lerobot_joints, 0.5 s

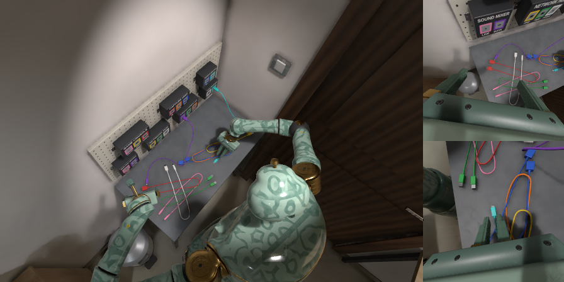R joints 58 53 -80 94 115 -68 -52, 422 -207 856, -9 50 -86, 98 18 1, 15. L joints 72 72 -69 136 90 -86 69, 424 254 1061, 47 -18 -87, -35 -94 0, 110. Torso joints 377. Base. Camera 103 288 2103, 29 -36 -89, -63 -77 11
{"right_j1.pos": 58.3, "right_j2.pos": 53.2, "right_j3.pos": -79.9, "right_j4.pos": 94.2, "right_j5.pos": 114.8, "right_j6.pos": -68.5, "right_j7.pos": -51.9, "right_grip.pos": 13, "left_j1.pos": 72.4, "left_j2.pos": 72.4, "left_j3.pos": -68.5, "left_j4.pos": 136.1, "left_j5.pos": 89.7, "left_j6.pos": -85.9, "left_j7.pos": 69.2, "left_grip.pos": 100, "t1.pos": 377.3, "forward.pos": 0.0, "left.pos": 0.0, "turn_left.pos": 0.0}

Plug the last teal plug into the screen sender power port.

{"right_j1.pos": 59.3, "right_j2.pos": 53.7, "right_j3.pos": -79.9, "right_j4.pos": 95.5, "right_j5.pos": 115.4, "right_j6.pos": -69.5, "right_j7.pos": -50.3, "right_grip.pos": 13, "left_j1.pos": 72.4, "left_j2.pos": 72.5, "left_j3.pos": -68.5, "left_j4.pos": 136.1, "left_j5.pos": 89.8, "left_j6.pos": -85.9, "left_j7.pos": 69.2, "left_grip.pos": 100, "t1.pos": 377.3, "forward.pos": 0.1, "left.pos": 0.0, "turn_left.pos": 0.0}
